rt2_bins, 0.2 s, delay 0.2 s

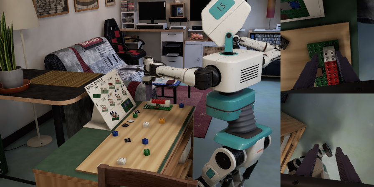R 280 -370 194, 0 0 -100, -63 -78 0, 44. L 616 115 74, 0 0 -100, 51 -86 0, 44. Base. Camera -897 1406 803, 74 -59 -33, -64 -77 -4

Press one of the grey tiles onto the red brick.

0 128 128 128 128 128 128 168 111 166 128 128 127 115 167 128 128 128
